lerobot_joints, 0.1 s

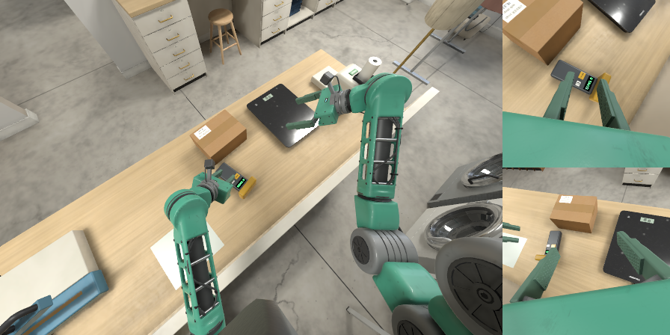R joints 41 -39 76 79 83 -114 159, 448 -394 307, 66 36 -65, 50 -87 2, 104. L joints -26 -28 63 69 49 -84 167, 455 -90 191, 31 -59 -74, -89 -46 0, 40. Torso joints 442. Camera 244 -35 779, 28 -23 -93, -63 -78 0
{"right_j1.pos": 40.5, "right_j2.pos": -39.3, "right_j3.pos": 76.4, "right_j4.pos": 79.3, "right_j5.pos": 82.6, "right_j6.pos": -113.6, "right_j7.pos": 158.9, "right_grip.pos": 100, "left_j1.pos": -25.7, "left_j2.pos": -28.2, "left_j3.pos": 63.5, "left_j4.pos": 69.5, "left_j5.pos": 49.1, "left_j6.pos": -84.0, "left_j7.pos": 166.5, "left_grip.pos": 38, "t1.pos": 441.7}

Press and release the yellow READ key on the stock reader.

{"right_j1.pos": 40.5, "right_j2.pos": -39.3, "right_j3.pos": 76.4, "right_j4.pos": 79.4, "right_j5.pos": 82.5, "right_j6.pos": -113.5, "right_j7.pos": 158.9, "right_grip.pos": 100, "left_j1.pos": -25.0, "left_j2.pos": -29.3, "left_j3.pos": 64.9, "left_j4.pos": 70.8, "left_j5.pos": 50.5, "left_j6.pos": -86.2, "left_j7.pos": 166.9, "left_grip.pos": 73, "t1.pos": 441.6}
